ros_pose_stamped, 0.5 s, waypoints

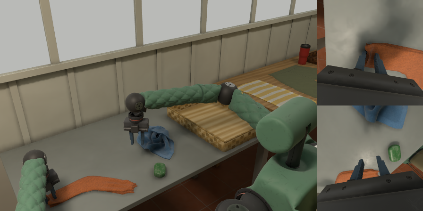R 713 179 134, 0 0 -100, -69 -72 0, 37. L 738 608 15, 1 -11 -99, 7 -99 11, 24. Base. Camera -306 798 932, 72 -53 -46, -60 -80 -2
right_pose: {position: {x: 0.7130, y: 0.1794, z: 0.1337}, orientation: {x: -0.927, y: 0.374, z: 0.003, w: 0.001}}
right_gripper: {position: 0.0372}
left_pose: {position: {x: 0.7381, y: 0.6078, z: 0.0148}, orientation: {x: 0.998, y: 0.033, z: 0.002, w: 0.053}}
left_gripper: {position: 0.0241}
base: {forward: 0.0000, left: 0.0000, turn_left: 0.000}

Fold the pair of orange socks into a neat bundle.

right_pose: {position: {x: 0.7731, y: 0.1347, z: 0.1330}, orientation: {x: -1.000, y: 0.009, z: 0.001, w: -0.002}}
right_gripper: {position: 0.0342}
left_pose: {position: {x: 0.7389, y: 0.5942, z: 0.0140}, orientation: {x: 0.998, y: 0.033, z: 0.001, w: 0.049}}
left_gripper: {position: 0.0072}
